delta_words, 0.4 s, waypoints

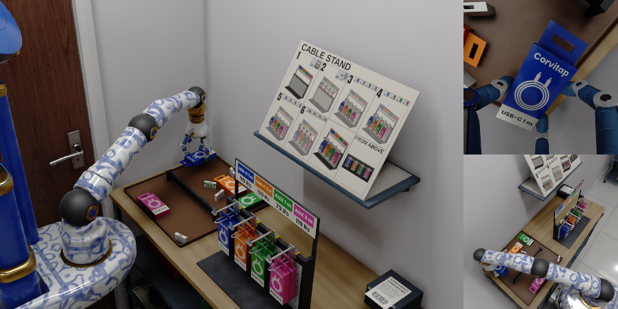R -126 1216 1907, 1 100 0, -66 0 75, 64, tips 0 -48 147, 30 20 146, -30 20 146. Base. Camera 1290, 0 54 84, 100 0 0

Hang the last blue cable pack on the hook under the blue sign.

R right 2 up 23 near 33 tipaway 10 cw 9 tipleft 10 close 15t500516498i494493498m507493498
